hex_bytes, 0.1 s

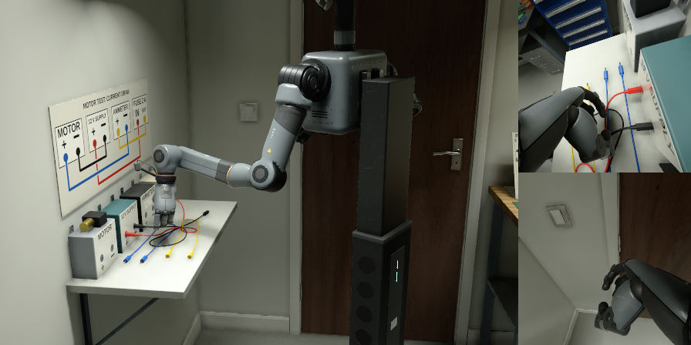R 129 499 2262, -64 76 9, 30 14 95, 11, tips 18 27 108, 26 65 109, 6 44 75, -13 40 67. L -337 624 1651, -23 90 38, -23 -43 87, 11, tips 17 -27 107, 26 -66 109, 6 -43 75, -13 -40 67. Base. Camera 1611, 0 27 96, 100 1 0

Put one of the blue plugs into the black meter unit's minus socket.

800800800800800800E208008008008008008008008008008008008007EE82D7D37F4804840E10800800800800800800800800800800800800800800800
